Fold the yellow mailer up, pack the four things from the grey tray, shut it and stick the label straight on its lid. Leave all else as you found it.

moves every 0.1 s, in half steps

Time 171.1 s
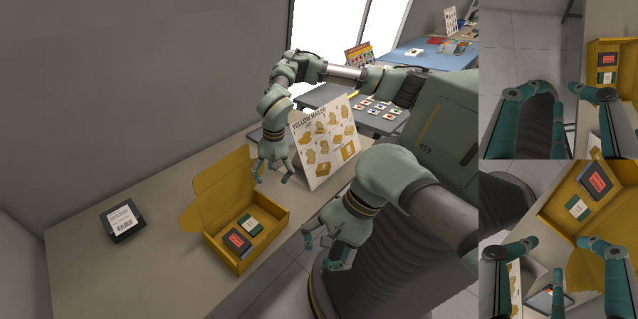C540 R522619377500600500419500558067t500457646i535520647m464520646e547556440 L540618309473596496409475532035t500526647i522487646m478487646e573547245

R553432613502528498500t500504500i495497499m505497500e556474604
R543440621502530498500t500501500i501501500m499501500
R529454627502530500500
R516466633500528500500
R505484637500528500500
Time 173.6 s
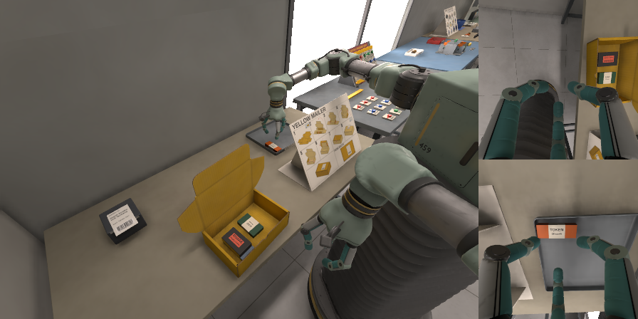C540 R539650482501600500491500600067t500459646i536521646m464521646e606572495 L540618309473596496409475532035t500526647i522487646m478487646e573548245

hold
hold
hold
R501496496
R501496494
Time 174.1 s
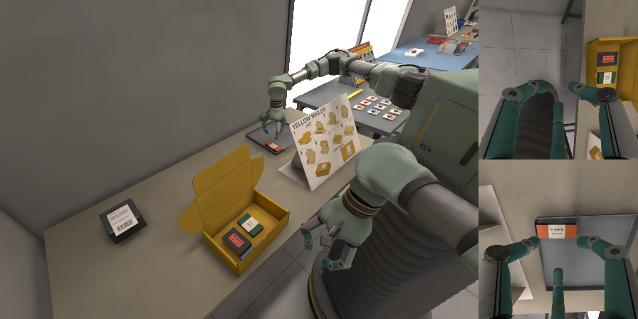C540 R539649482501600500491500600067t500459646i536521646m464521646e606572495 L540618310473596496409475532035t500526647i522487646m478487646e573548245

hold
hold
hold
R483518483
R464538467
R450554456
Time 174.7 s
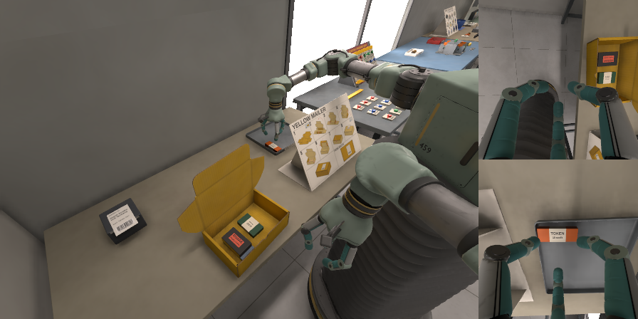C540 R537652480501600500491500600067t500459646i536521646m464521646e603572494 L541617310473596496409475532035t500526647i522487646m478487646e573548245

R448560454498498502500
R462558464
R478554477
R492544489
R499532496e478508489
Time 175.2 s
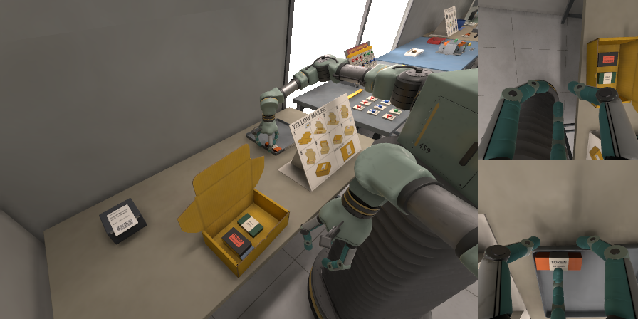C540 R529664474500600499490501599067t500459646i536521646m464521646e592576490 L540618309473596496409475532035t500526647i522487646m478487646e573548245

R507518505
R512508512
R517506517
R520506521m499501502
R517504517m497503502
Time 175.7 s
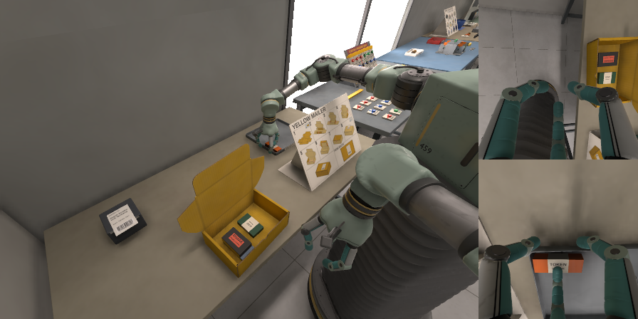C540 R530666475500600500490500599063t500459646i536521646m468517645e593576490 L540618309473596496409475532035t500526647i522487646m478487646e573548245

R514500512500500500500m495505503
R512486508m493507503
R516470510t500499500m491508503
R534460521m491507502
R548456531m498501500
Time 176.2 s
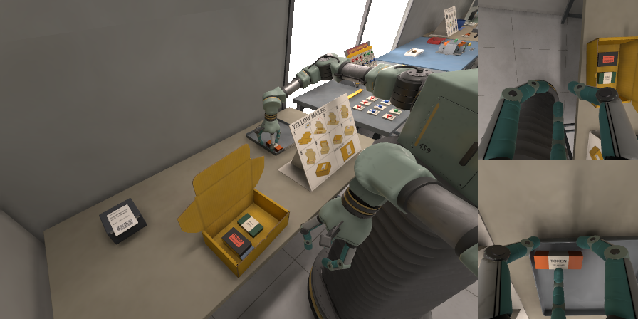C540 R533663478500600500490500599069t500458646i536521646m462523648e597575492 L540618310473596496409476532035t500526647i522487646m478487646e573548245

R545466527m502498499
hold
hold
hold
hold
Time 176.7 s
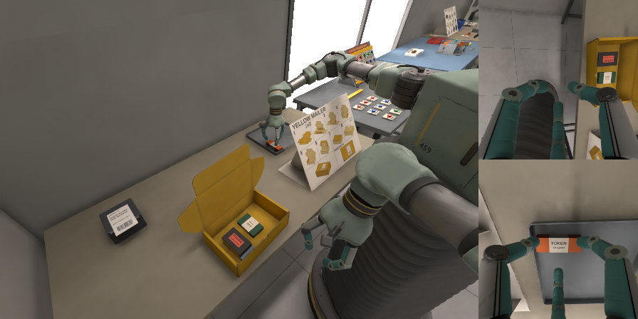C540 R538659482500600500490500599068t500458646i536521646m463522647e603573494 L541618310473596496409475532035t500526647i522487646m478487646e573548245

hold
R502524498
R502548498502502500500
R500562498
R500556498
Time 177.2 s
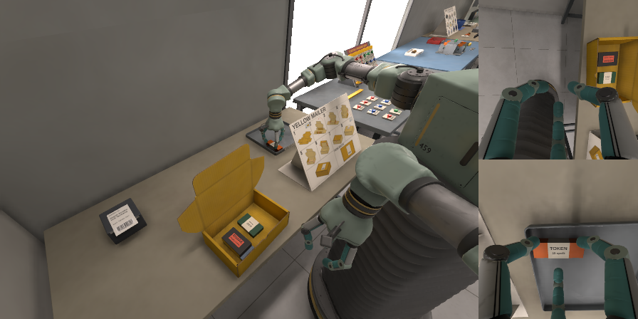C540 R538665482500600500490500600068t500458646i536521646m463522647e601575493 L541618310473596496409475532035t500526647i522487646m478487646e573548245

R500536498
hold
hold
Rt500504500i497498500m503498500
R504496497i496498500m504497500
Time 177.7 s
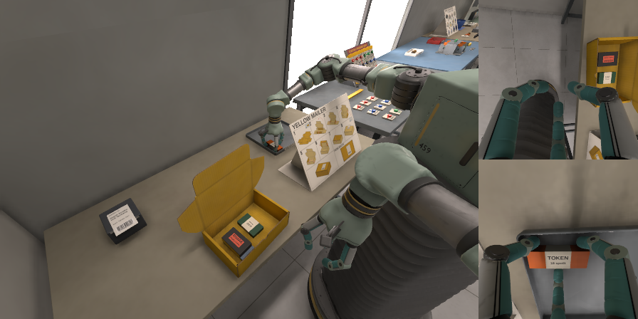C540 R538670482500600500491500600067t500459646i535521646m464521647e599576493 L540618310473596496409475532035t500526647i522487646m478487646e573548245

Rt500504500i496498500m504497500
Rt500504500i496498500m504497500
Rt500504500i496497500m504497500
Rt500504500i496497500m505498500
Rt500504500i496498500m505498500
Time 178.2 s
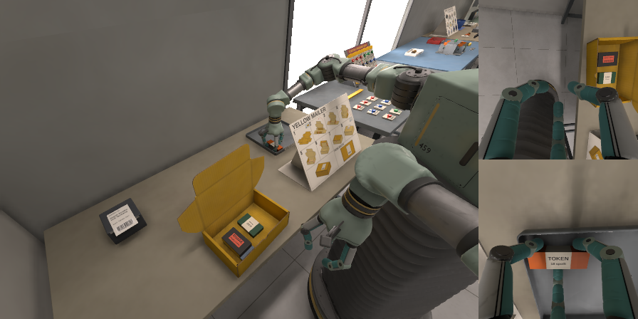C540 R538670482500600500491500600053t500465646i530517647m470517647e599576493 L540618310473596496409475532035t500526647i522487646m478487646e573548245

Rt500504500i496498500m505498500
Rt500504500i496498500m504497500
Rt500504500i499500500m500499500
Rt500505500
Rt500505500i501501500
Rt500502499i496498499m506497498
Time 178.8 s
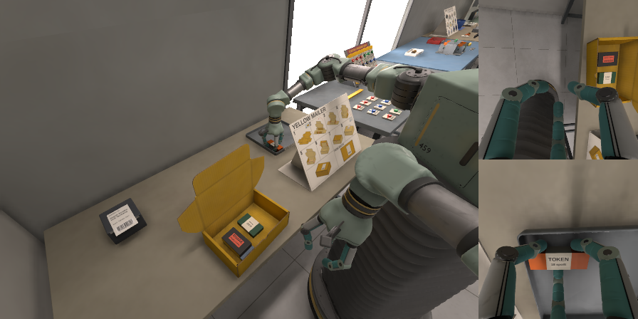C540 R538670482500600500491500600046t500471647i527516647m471517647e599576493 L540618310473596496409475532035t500526647i522487646m478487646e573548245

Rt500505498i490494497m512493496
Rt500508497i485492495m517490494
Rt500510497i486493495m516490494
Rt500510497i488497496m517490494
Rm516490494
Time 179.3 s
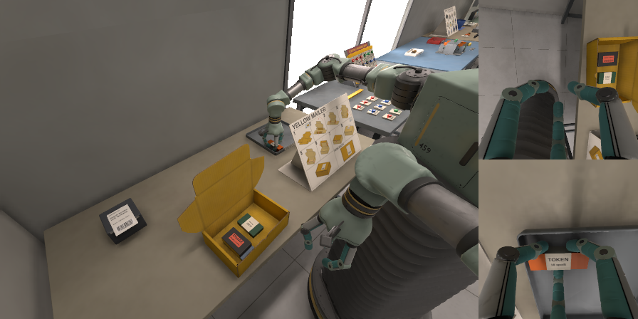C540 R538670482500600500491500600039t500473646i523510645m473516647e599576493 L540618310473596496409475532035t500526647i522487646m478487646e573548245

Ri489500497
Rt500508497m515489494
Ri488501497
hold
hold
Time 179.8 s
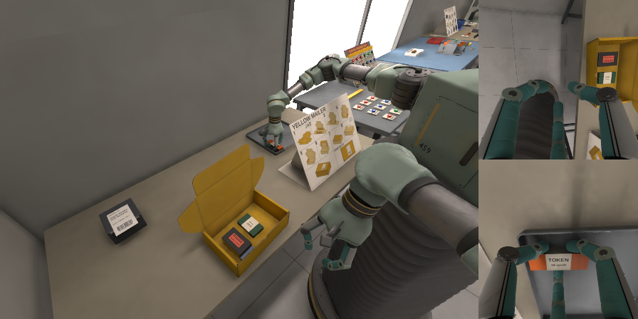C540 R538670482500600500491500600039t500474646i522511645m473516647e599576493 L540618310473596496409475532035t500526647i522487646m478487646e573548245

R502466498
R502432498
R500394498i489501496m516488493
R501374494i490495495m517490493
R492372477
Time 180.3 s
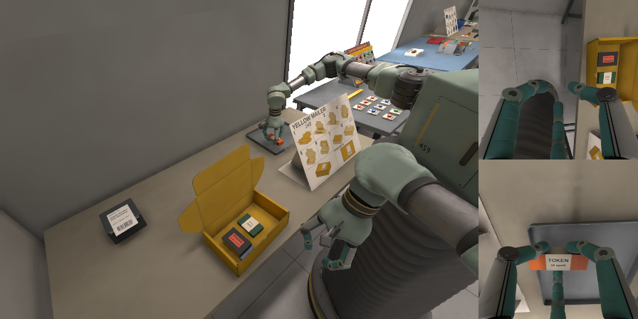C540 R538660482500600500491500600039t500474646i521512645m472515647e603573494 L540618310473596496409476532035t500526647i522487646m478487646e573548245

R481380457
R464396431
R452410409i490499497m516490494e437476476
R448420393e424472468
R448424383e413470462
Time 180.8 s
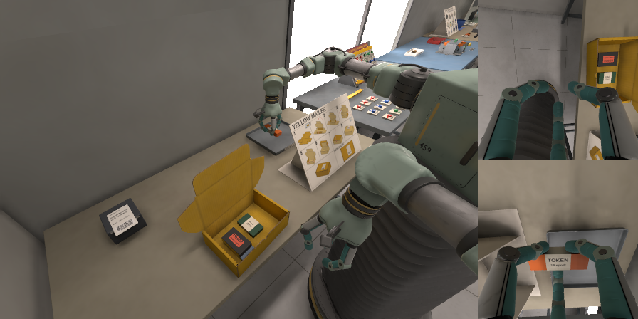C540 R531637469500600500491500600037t500475646i521508644m473516647e597569492 L540617310473596496409475532035t500526647i522487646m478487646e573547245

R452426380e414470458
R457426377i489500497m516489494e417468455
R465426376
R475426374498498500500
R484428371
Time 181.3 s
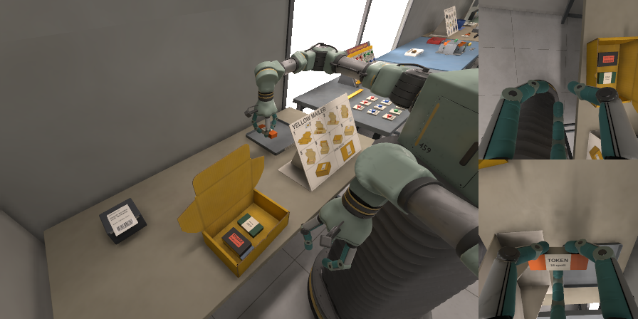C540 R522623444500600501490500600037t500475646i520509645m472516647e581562483 L540618310473596496409475532035t500526647i522487646m478487646e573547245

R494432369498496500500
R506436365500494500500
R518444363500494500500i490501497m516489493
R526454362500494500500
R531466361500494500500
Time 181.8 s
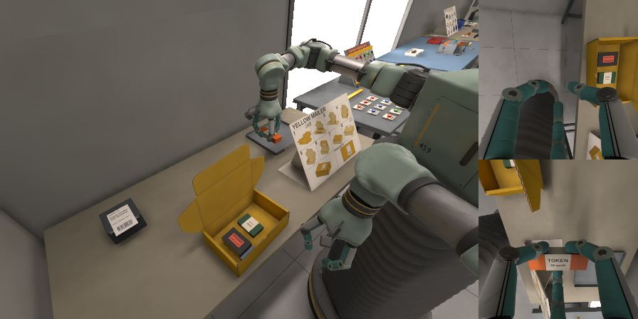C540 R523611418500600500487500599037t500475646i520509645m472515647e568556472 L540618309473596496409475532035t500526647i522487646m478487646e573547245

R531482359500494500500
R529498357500494500500i491497496m518491493
R519516359498494500500
R507532363498494500500
R491552372498494500500
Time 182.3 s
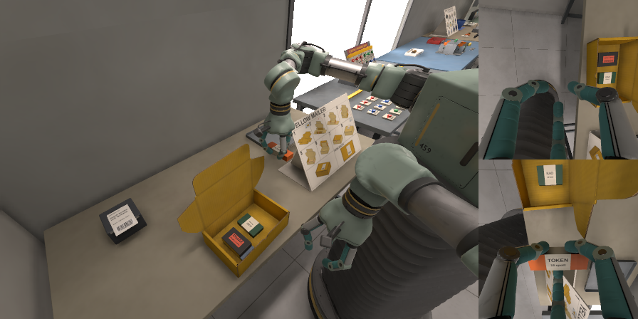C540 R527611390500600500483500599037t500475645i521508644m473516647e555555455 L540618309473596496409475532035t500526647i522487646m478487646e573547245

R474566383500494500500
R456580396500494500500i490500497m516489494
R442586408500494500500
R430590420498494500500
R422592432498494500500
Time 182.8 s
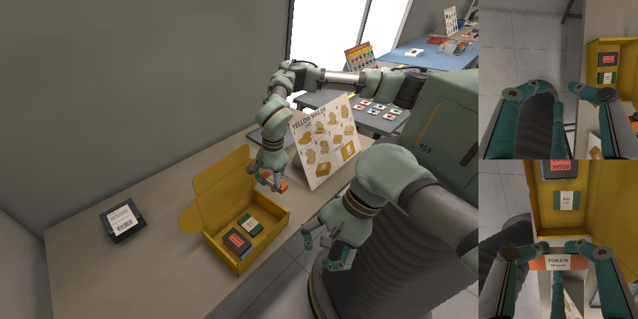C540 R518627369501600501479500598037t500475645i520508644m472516647e544564434 L540618309473596496409475532035t500526647i522487646m478487646e573547245

R419596441498494502500
R422598448500494502500
R437602460
R455606473500496502500
R475612486
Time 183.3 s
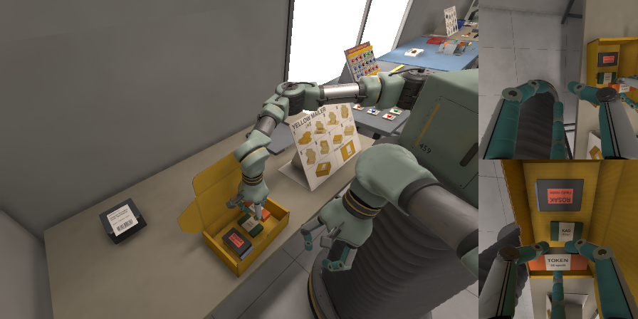C540 R504647359501600501476500597037t500475645i520508644m472516647e541576417 L540618309473596496409475532035t500526647i522487646m478487646e573547245

R489612496i490501496
R498594500
R502570502t500505498i493500498m512491496
R502540502t500502500i498500500m505497499
Rt500499500i501500501m500501500
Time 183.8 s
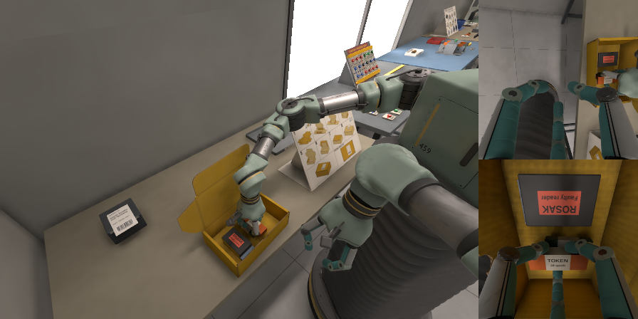C540 R502665358500600501475500597037t500475646i520509644m471516647e542588413 L540618309473596496409475532035t500526647i522487646m478487646e573547245

Rt500498500i502501500m499501500
Rt500496500i503502500m498501500
Rt500495500i504503500m497502500
Rt500487500i513509501m491505499
Ri511509501m490506499
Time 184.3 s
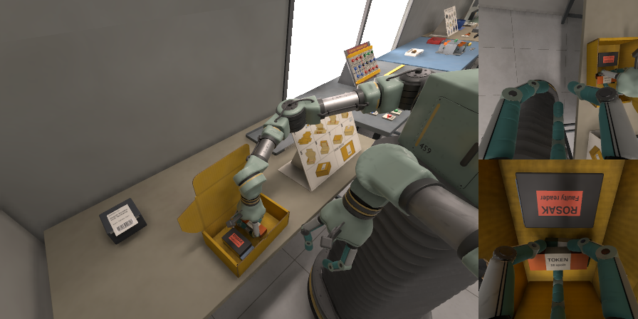C540 R502666358500600500475500597049t500468646i526512645m468518647e542588413 L540618309473596496409475532035t500526647i522487646m478487646e573547245

Rt500492501i508508501m491506499
Rm499501500
Rm503498500
Ri501501501m504497500
Rm503498500
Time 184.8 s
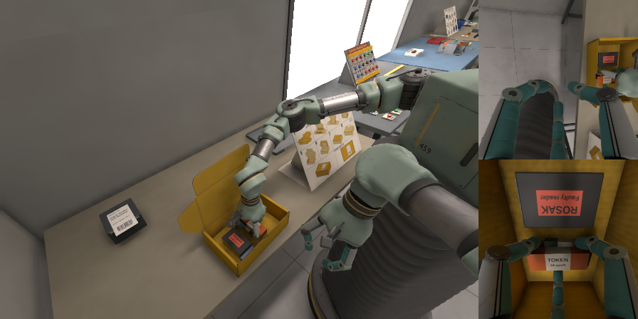C540 R502666358500600500475500597065t500460647i534520646m463521647e542588413 L540618309473596496409475532035t500526647i522487646m478487646e573547245

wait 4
R503498504
hold
hold
hold
R502454502 L503488493506494497500
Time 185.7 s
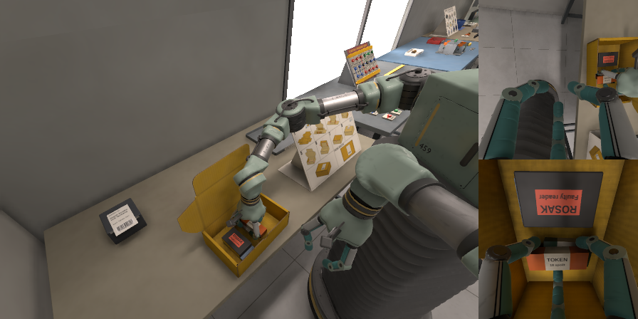C540 R502666358500600500475500597065t500460647i535520647m465520646e542588414 L540618309473596496409475532035t500526647i522487646m478487646e573547245

R504408501e494454513 L502478488509488492500t500496499i495503499m504502499
R506370501 L503468481514482489500t500498500i499501500m501500500
R516358499t500503500i497498500m503499500 L503464479514480489500t500495498i495503498m505503498
R526360498t500506499i492496498m507496499 L505466479516480487500t500501501i501499501m499499501
R537360494t500503500i497498500m503499500 L503466479516480487500
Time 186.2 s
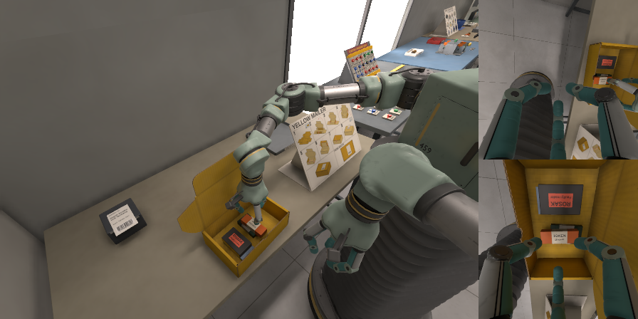C540 R504642358500600500475500597056t500464646i531518646m469518646e541576418 L541612305480598503404480519029t500523646i519489646m480489646e577547240

R548364494t500506499i493496499m506496499 L503466479516482487500t500502501m498499501
R556366495t500513496i485491495m515491495 L503466479514480487500
R561370504t500502500i498499500m502499500 L503466479514480489500
R563372514t500509498i489494497m511494497 L503466479514480489500
R565374528t500498502i504502503m497502503 L503466479516480489500
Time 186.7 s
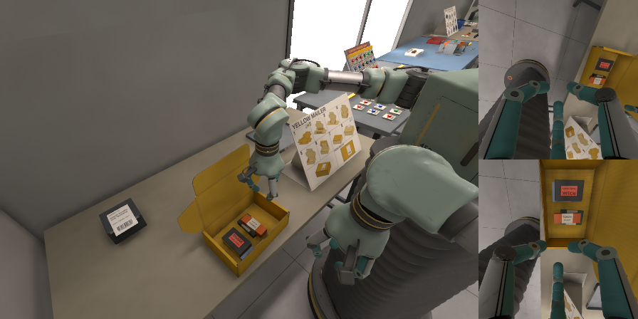C540 R514619357500600500475500597039t500471645i522513645m477513645e542558423 L541607302486599510401486505032t500524647i521488647m479488646e583548234

R567378539t500503500i496497500m504498500 L503466479516480487500
R569380547t500511497i485491494m515492494 L503466479516480487500
R570382553t500502501i500500501m501499501e531434554 L503466479516480487500
R570382553i503502502m497502502e535436553 L503466481516482487500
R565388552500508498500t500499501i502501502m499500502 L503466479514482487500
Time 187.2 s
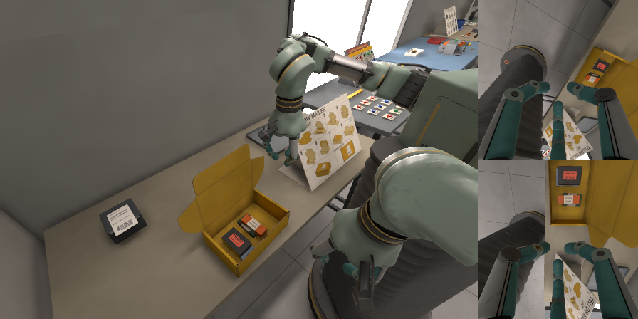C540 R528593367500600500475500597029t500476646i519511645m481511645e548544433 L541600297493598521401496489032t500524647i521488647m479488646e588549230

R549418538500546498500t500499501i504503502m496502502 L503466479514480487500
R528454522500592498500m498501501 L503466479514480487500
R512482510500626500500 L503466479516480489500
R503496504500644500500 L503468479516480489500
R502498502500648500500i501500500e487528494 L502468477516480489500
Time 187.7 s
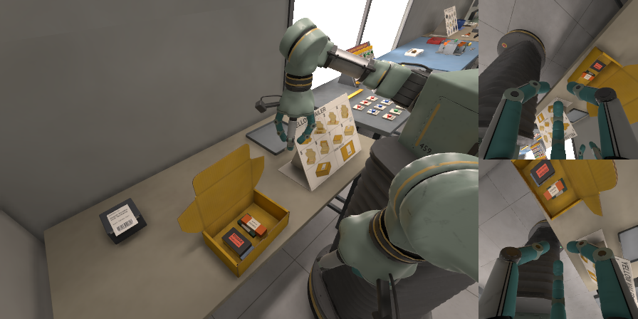C540 R533585371500600500541500591032t500475646i521512647m479512646e550540438 L542593293498595531403506476032t500524647i521488647m479488646e592549226

R502498502500650500500 L505468479516480487500
R504498501500652500500 L505466479514480487500
R502498502500652500500 L505466479514480487500
R502498502500652500500 L503466479514480487500
R502498502500644500500 L503468481514482489500
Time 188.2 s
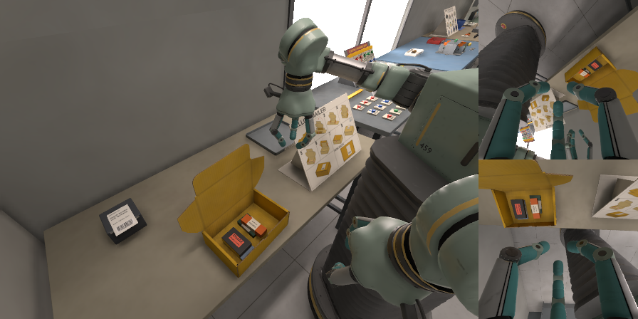C540 R533585371500600500598500521033t500475647i521512647m479512646e548545437 L542588289501592539408516465032t500524647i521488647m479488646e596550224

R502498502500604500500 L504476487511488492500
R502498502500560500500e493520493
hold
hold
R502498502
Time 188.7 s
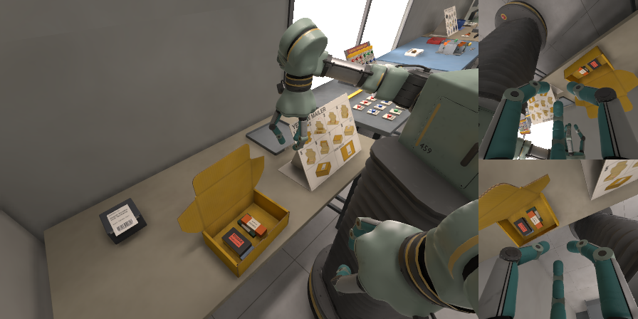C540 R533585371500600500597500475033t500475647i521512647m479512646e547548436 L542585287502590544410521461032t500524647i521488647m479488646e597550223

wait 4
L503498504
hold
hold
B500502498
B502507491
B504516481
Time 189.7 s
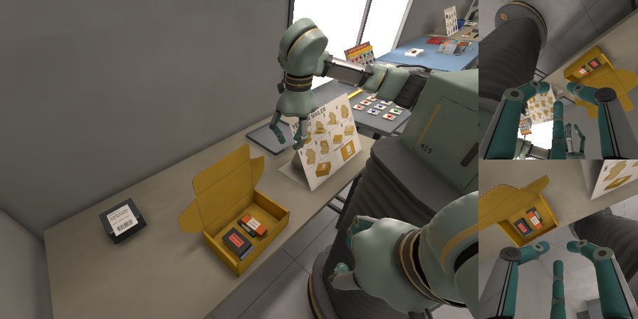C540 R533585371500600500596500473033t500475647i521512647m479512646e548548435 L541585288502590543410520462032t500524647i521488647m479488646e596550222

B507525471
R501498494500500500500 B509533462
B512540453
R501498494 B514546444
B517552437
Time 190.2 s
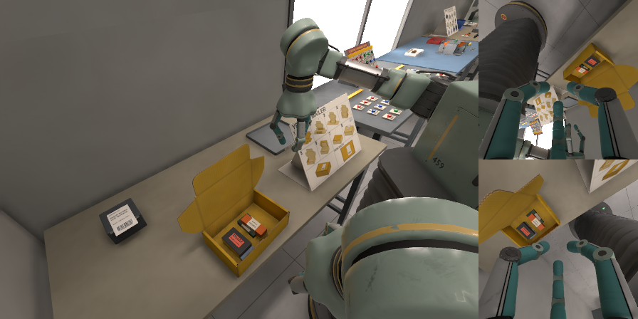C540 R533585369500600500591500458033t500475647i521512647m479512646e557549431 L527585285509590543405521478032t500524647i521488647m479488646e573550213

B518556432
B520560427
B521563423
B522566421
B522566420
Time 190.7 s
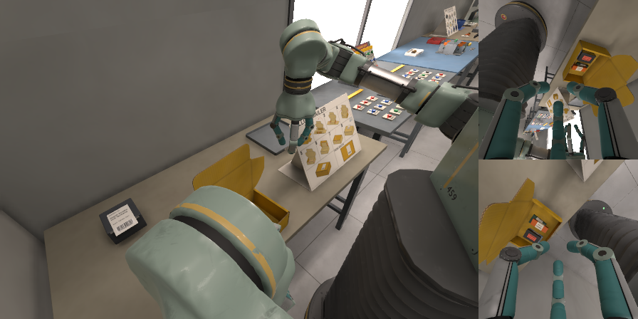C540 R531585367500600500576500435033t500475647i521512647m479512646e571549420 L504585288521590539402521504032t500524647i521488647m479488646e529550206

B522566421
B521564423
B520561426
B519557430
B517553435
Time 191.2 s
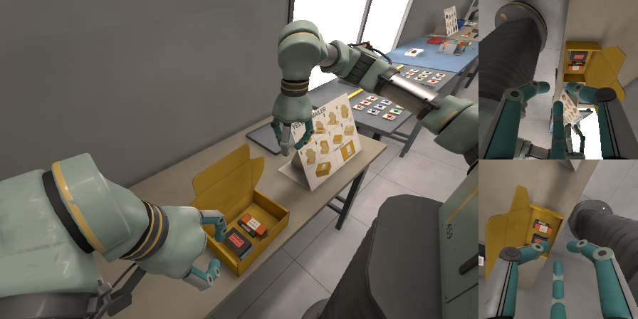C540 R529585365500600500556500417033t500475647i521512647m479512646e583549406 L481585296530590532407521530032t500524647i521488647m479488646e484550211

B515548442
B512542450
B510535459
L506496501500498500500 B507527468
B505518478
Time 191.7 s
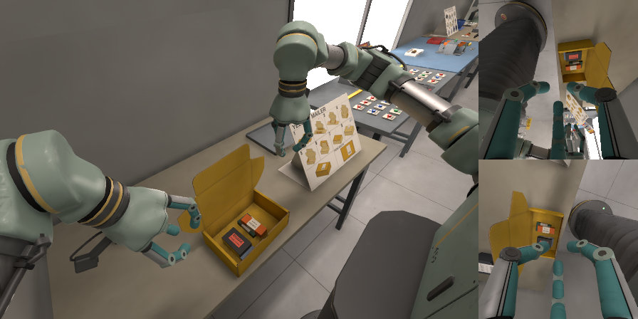C540 R528585364500600500542500409033t500475647i521512647m479512646e588549395 L470585303535590527413521544032t500524647i521488647m479488646e457550220

B503510488
hold
L506496501
hold
hold
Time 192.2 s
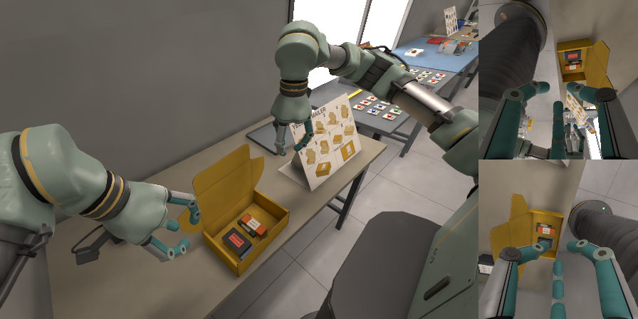C540 R529585364500600500541500409033t500475647i521512647m479512646e588549394 L470585305535590526413521545032t500524647i521488647m479488646e453550221

hold
hold
hold
hold
hold
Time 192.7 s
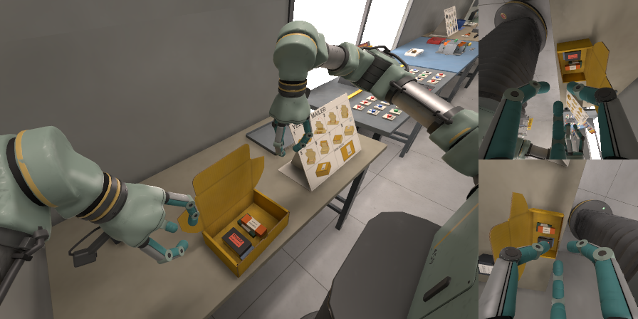C540 R528585364500600500541500409033t500475647i521512647m479512646e588548394 L469585304535590526413521545032t500524647i521488647m479488646e453550221

R504502499 L504500499
R504512499e498514500 L504510499e499514506
R502526500e498530500 L502526500e499530506
R502544500e498548500 L502544500e499546506
R502560500e498562500 L502560500e499558504
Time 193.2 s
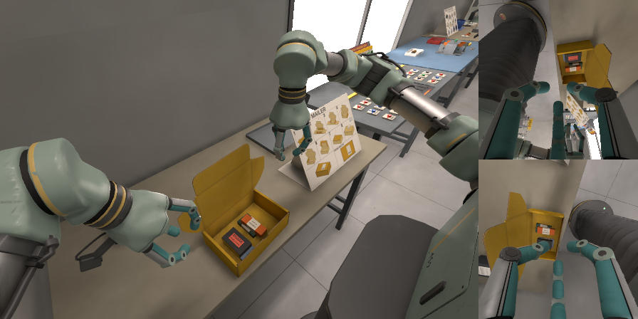C540 R528589364500600500541500409033t500475647i521512647m479512646e588552394 L469589304535590526413521545032t500524647i521488647m479488646e453554221

R504566499e498566500 L504566499e499564504
R504562499e498564500 L504562499e499564504
R504556499e498560500 L504556499e499560504
R504552499e498556500 L504552499e499554506
R504548499e498552498 L504548499e499552506
